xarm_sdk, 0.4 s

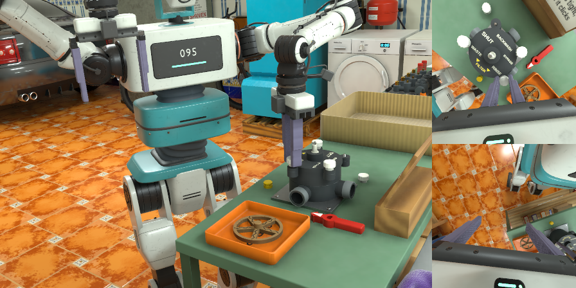R 289 -235 308, 0 0 -100, 0 100 0, 128. L 462 127 116, 0 0 -100, 99 -10 0, 25. Camera 1325 -416 528, -87 35 -34, 40 91 -7
right.set_servo_cartesian([289.5, -234.6, 308.0, 180.0, 0.1, 180.0])
right.set_gripper_position(850)
left.set_servo_cartesian([462.4, 126.9, 116.0, -180.0, 0.1, 84.3])
left.set_gripper_position(168)

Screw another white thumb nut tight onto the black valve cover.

right.set_servo_cartesian([289.8, -234.5, 307.9, 179.9, 0.0, 179.9])
left.set_servo_cartesian([463.8, 126.5, 116.9, -180.0, 0.1, 32.9])
left.set_gripper_position(0)
